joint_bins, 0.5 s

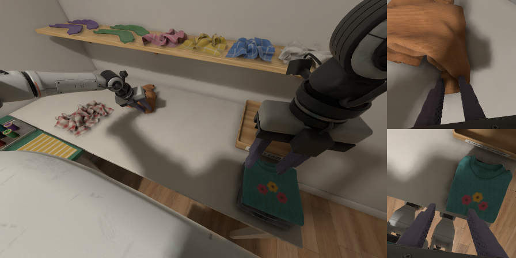R joints 100 27 -78 117 -75 100 -99, 335 -70 992, 0 0 -100, 20 -98 0, 61. L joints 95 74 -116 87 -97 43 -124, 547 503 802, 45 3 -89, 56 -79 26, 27. Torso joints 317. Base. Head 24 49. Camera 141 31 1282, 60 27 -76, 41 -91 0

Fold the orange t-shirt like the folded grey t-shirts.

128 128 128 128 128 128 128 121 133 129 128 136 122 157 139 54 128 128 128 128 128 128
